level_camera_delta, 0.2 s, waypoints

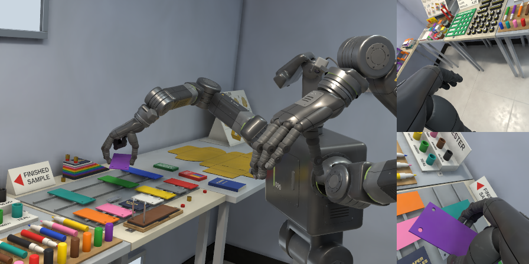R -206 405 1502, -1 100 0, -100 -1 -8, 53, tips 15 11 124, 24 80 125, 6 80 125, -10 43 56, -22 42 51. L 169 202 793, 0 100 0, 95 0 31, 96, tips 15 12 123, 21 -106 124, 4 -106 125, -13 -107 122, -28 -104 102. Base. Camera 556, 2 19 98, 100 -10 0

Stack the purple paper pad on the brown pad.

R532501477500520499485t501513499i499493499m500493498r500500500l501499501 L500500500500500500500
